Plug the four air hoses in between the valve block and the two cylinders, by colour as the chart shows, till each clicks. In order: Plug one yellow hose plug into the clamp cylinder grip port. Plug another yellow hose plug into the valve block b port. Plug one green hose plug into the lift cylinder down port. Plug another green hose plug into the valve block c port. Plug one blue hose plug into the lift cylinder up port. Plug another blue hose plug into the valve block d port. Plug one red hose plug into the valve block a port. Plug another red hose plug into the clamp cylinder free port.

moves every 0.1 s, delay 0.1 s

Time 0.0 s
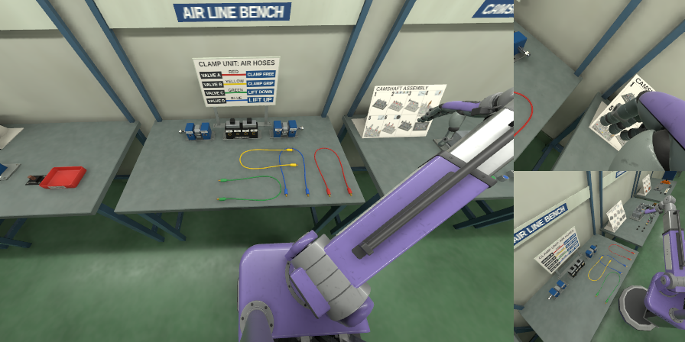C555 R647599363500600500495500600093t515490622i521603619m504605623r487605619l472601598e633560323

hold
R500497500
R500490500e500490500
R499481500e500482500
R499474499e500475500
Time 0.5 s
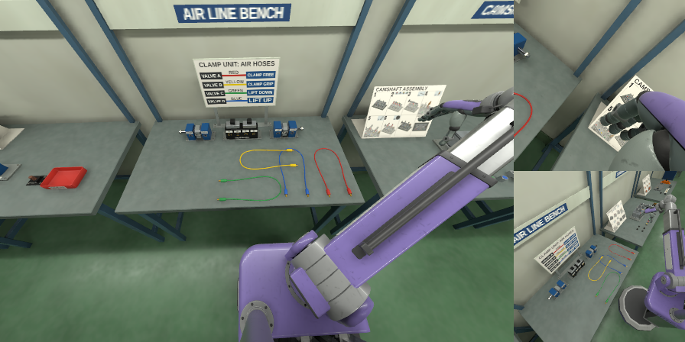C555 R647598363500600500495500600093t515490622i521603619m504605623r487605619l472601598e634560323

R499472499e500473500
R500474500e501475500
R500478500e500478500
R499484500e500484500
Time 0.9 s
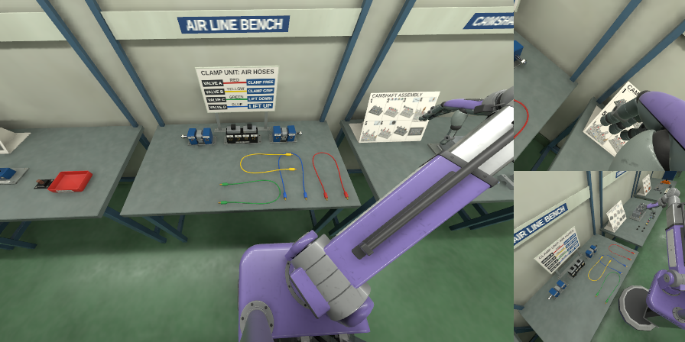C555 R647597363500600500495500600093t515490622i521603619m504605623r487605619l472601598e634559323

hold
hold
hold
R500498500
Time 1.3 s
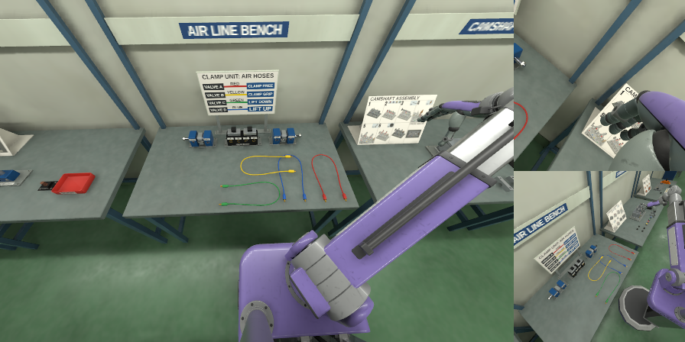C555 R647599363500600500495500600093t515490622i521603619m504605623r487605619l472601598e633559323

hold
hold
Rm500499500
Ri498500500m500485501r500493502l500498501
Ri496500500m500461494r500464501l501481507
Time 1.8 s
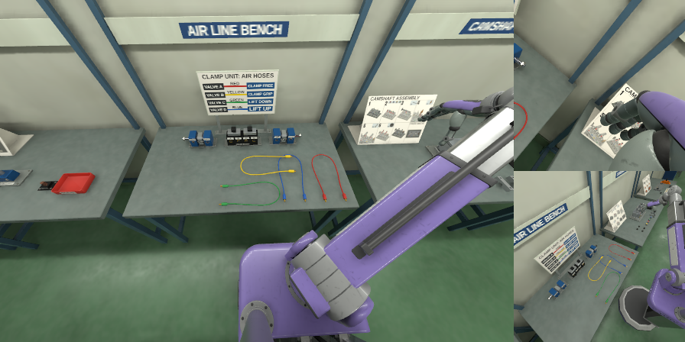C555 R647598363500600500495500600093t515490622i521603619m504604623r487605619l472601598e633559323

Ri495500500m501442477r501442485l504457503
Rm502448466r503438464l509439482
Rm502469470r504460461l509450468
Ri499500500m501488483r503483471l507473470
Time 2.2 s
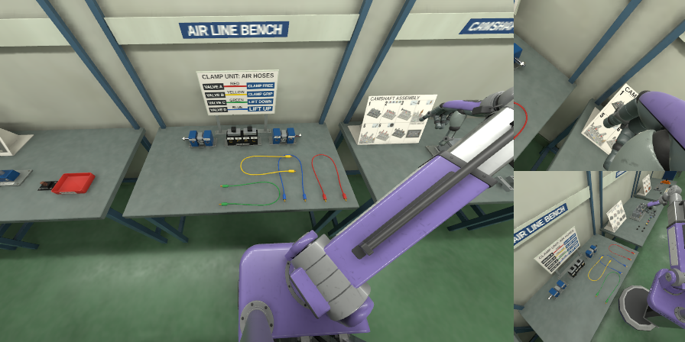C555 R647598363500600500495500600068t515490622i516603619m505543599r490541600l477548596e633559323

Rm501496493l503492483
Rm500499497r500498494
R498502501500502500500t500504500i500497501r500499497l501499497
R497506502500506501500t500508500i500494502
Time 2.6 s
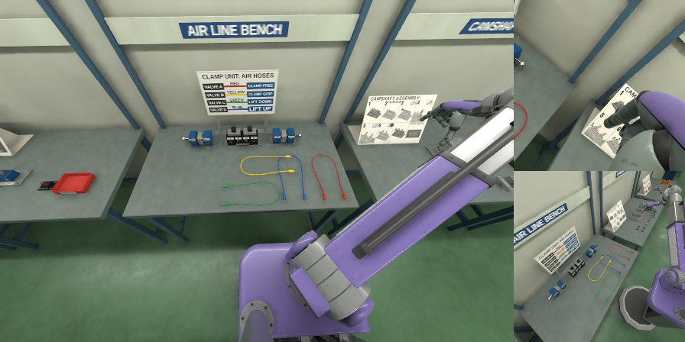C555 R647598363500600500496500600065t515490622i516603619m506536587r491532579l481532572e633559323

R493513506500513502500t500510500i499491503l501500499
R489521510500520503500t500511500i499490503
R486529514501527504500t500510496i499490497
R484535516502532504500t500511489i500489491
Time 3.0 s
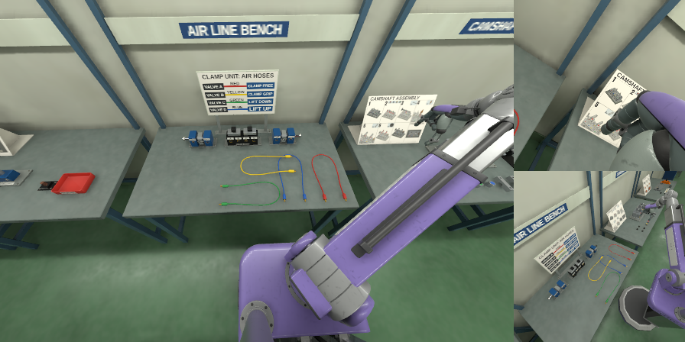C555 R644605366496600500517500599048t515502622i515593621m506536587r491531578l481532571e628564324

R482538517502535504500t500510487i501489485
R481538517503536504500t501509488i502490486
R482538518504536504500t501509492i502490491
R482538517504536503500t501510495i501490497
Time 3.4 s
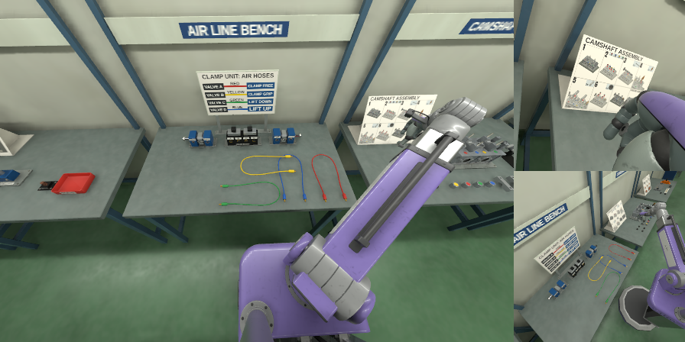C555 R637620373491599507561500579028t516515608i516579607m506536587r491531578l481532571e613578329

R482538517504535503500t500505497i500497499
R481537518505535502500t500504498i500497500
R482537518505535502500t501500500
R482538518505535501500t500506499i501492498m500499498r500500498l501500499
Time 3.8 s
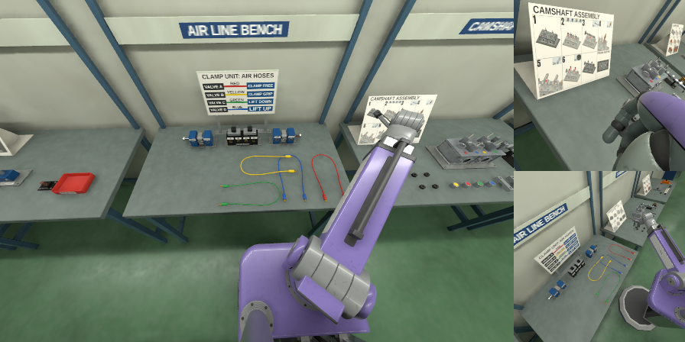C555 R630636381492598517592500540017t516522604i517573605m506536587r491531578l481532571e597591337

R482538518505535501500t500501500i500499500m500500501r500500499l501500500
R482537518505535500500t500504499i500496499m501500500l501500500
R482537518505535499500t501500500i500502501m500501501r500500501
R482537518505535499500
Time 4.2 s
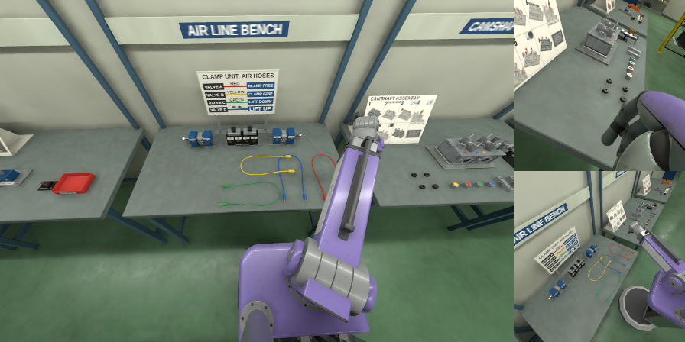C555 R623651389502597526600500492012t517526604i517569605m507536586r491531578l482532570e585604350

R482537519505535499500t500499500
R482537519505535498500
R483537519505535497500
R483537518504534497500
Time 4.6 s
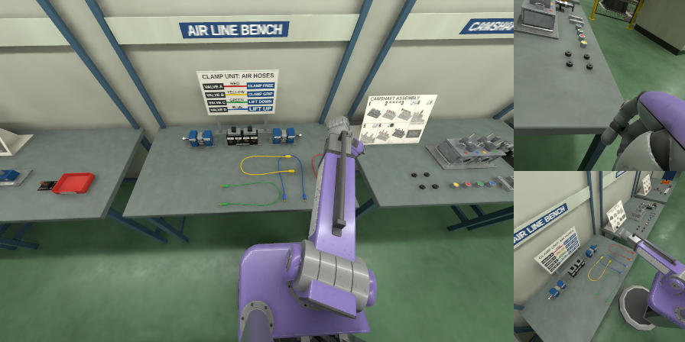C555 R616667396518594528584500446014t517525604i518570605m506537587r491531578l482532570e575618368

R483537519504535497500
R483537519503535497500
R484535518502533497500
R486531516502529497500
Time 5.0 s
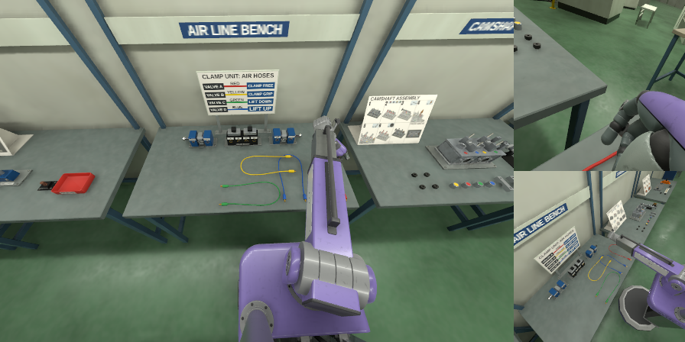C555 R610682404536591520549500413014t517525604i518570605m506537587r491531578l482532570e570632389

R490524512501523497500
R493516508501516499500
R496508504501509500500
hold
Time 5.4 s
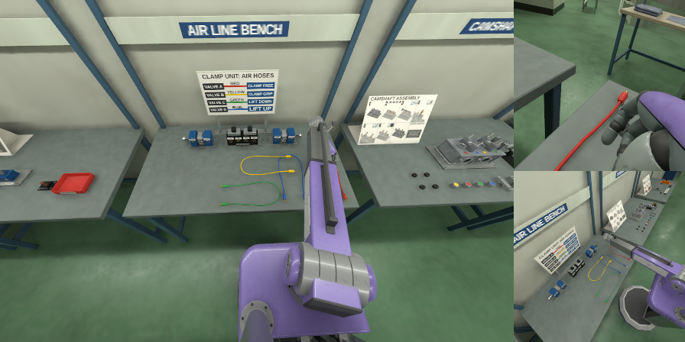C555 R606691408544590510522500402014t517525604i518570605m506537587r491531578l482532570e570643405

hold
hold
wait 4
B500501500
B502507500
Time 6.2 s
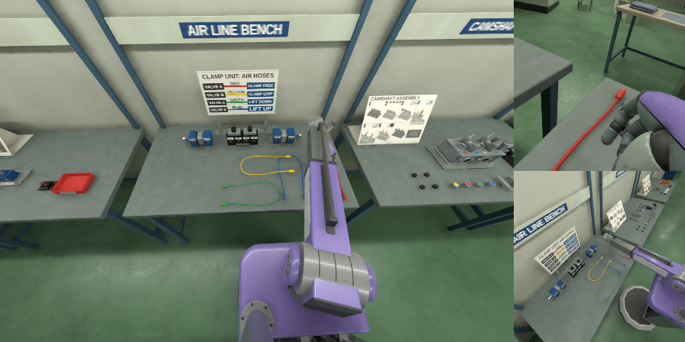C555 R606691408543590509520500402014t517525604i518570605m506537587r491531578l482532570e570643406

B506517500
B511529500
R498499500 B514539500
B517547500
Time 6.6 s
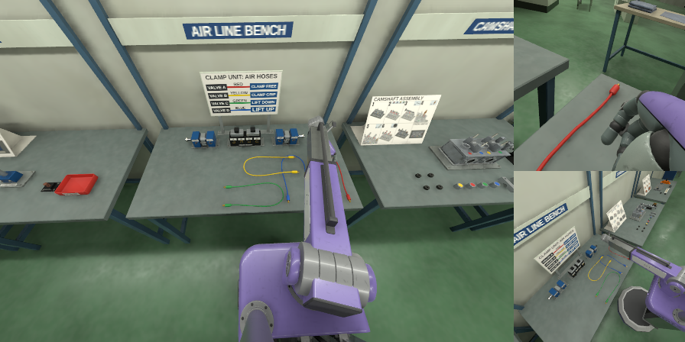C555 R606692408543590509521500402014t517525604i518570605m506537587r491531578l482532570e569643406

B519554500
B521558500
B522559500
B521559500
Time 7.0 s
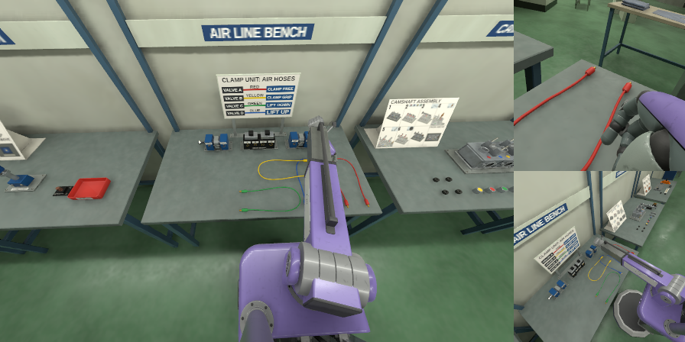C555 R606691408543590509520500402014t517525604i518570605m506537587r491531578l482532570e571643406

R500499499 B520557500
B518550501
B515542501
B511532500
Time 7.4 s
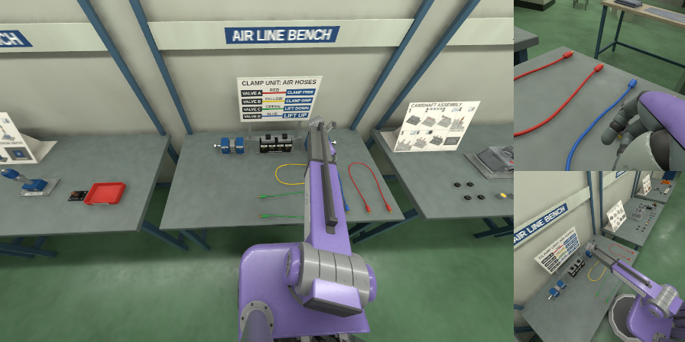C555 R606691408544590509520500402014t517525604i518570605m506537587r491531578l482532570e571643406

B508522500
B504511500
hold
hold
